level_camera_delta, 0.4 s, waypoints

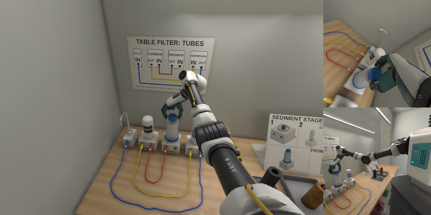R 58 489 654, 0 100 0, -99 0 14, 52, tips 15 13 124, 24 80 126, 6 80 126, -10 41 65, -21 39 59. Base. Head -36 33. Camera 725, 0 55 83, 100 0 0

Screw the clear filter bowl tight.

R500500501500503500472t500512500i499492499m500492499r500500500l500500500 B501500501 E501499
